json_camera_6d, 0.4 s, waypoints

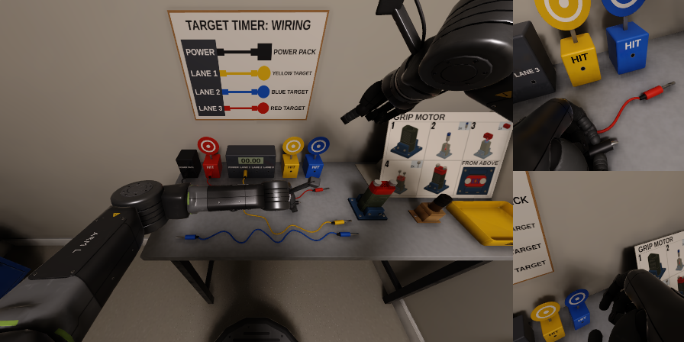R 210 -122 391, -39 35 85, 71 -47 52, 15, tips 17 26 106, 17 68 107, 6 44 74, -10 40 66, -21 39 59. L 134 121 619, 43 67 60, 9 63 -77, 3, tips 17 -33 107, 18 -59 109, 6 -43 74, -10 -40 66, -21 -39 60. Base. Head 0 38. Camera 503, 0 -74 -67
{"right": {"position": [0.210, -0.122, 0.391], "rotation": [-0.580, -0.812, 0.068, 0.714, -0.467, 0.521], "gripper": 0.015, "thumb": [0.017, 0.026, 0.106], "index": [0.017, 0.068, 0.107], "middle": [0.006, 0.044, 0.074], "ring": [-0.010, 0.040, 0.066], "little": [-0.021, 0.039, 0.059]}, "left": {"position": [0.134, 0.121, 0.619], "rotation": [0.899, -0.385, -0.210, 0.090, 0.631, -0.771], "gripper": 0.003, "thumb": [0.017, -0.033, 0.107], "index": [0.018, -0.059, 0.109], "middle": [0.006, -0.043, 0.074], "ring": [-0.010, -0.040, 0.066], "little": [-0.021, -0.039, 0.060]}, "base": [0.000, 0.000, 0.000], "head": [0.000, 0.664]}

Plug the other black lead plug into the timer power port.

{"right": {"position": [0.209, -0.123, 0.391], "rotation": [-0.581, -0.811, 0.068, 0.714, -0.468, 0.521], "gripper": 0.014, "thumb": [0.017, 0.026, 0.106], "index": [0.017, 0.068, 0.107], "middle": [0.006, 0.044, 0.074], "ring": [-0.010, 0.040, 0.065], "little": [-0.021, 0.039, 0.059]}, "left": {"position": [0.134, 0.124, 0.620], "rotation": [0.902, -0.380, -0.204, 0.088, 0.625, -0.776], "gripper": 0.000, "thumb": [0.018, -0.041, 0.103], "index": [0.020, -0.049, 0.103], "middle": [0.006, -0.043, 0.071], "ring": [-0.010, -0.040, 0.063], "little": [-0.020, -0.039, 0.057]}, "base": [0.000, 0.000, 0.000], "head": [0.001, 0.663]}
